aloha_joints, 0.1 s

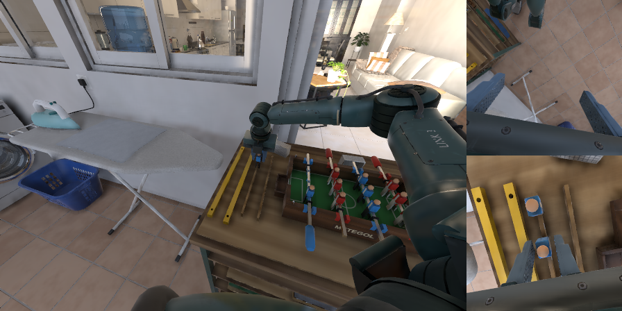R joints 100 47 -115 86 84 -70 -99, 557 -323 64, 19 -16 -97, -65 -76 0, 30. L joints 3 135 40 116 149 -97 46, 266 232 394, 0 0 -100, 0 100 0, 110. Torso joints 401. Base. Head -22 38. Camera 109 -32 482, 73 -30 -61, -37 -93 0
[0.046, 2.362, 0.698, 2.020, 2.602, -1.701, 0.809, 1.00, 1.753, 0.822, -2.006, 1.500, 1.458, -1.228, -1.726, 0.27, 0.401, 0.000, 0.000, 0.000, -0.384, 0.661]

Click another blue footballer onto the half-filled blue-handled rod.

[0.046, 2.362, 0.698, 2.020, 2.602, -1.701, 0.809, 1.00, 1.753, 0.821, -2.006, 1.499, 1.459, -1.229, -1.726, 0.02, 0.401, 0.000, 0.000, 0.000, -0.382, 0.661]
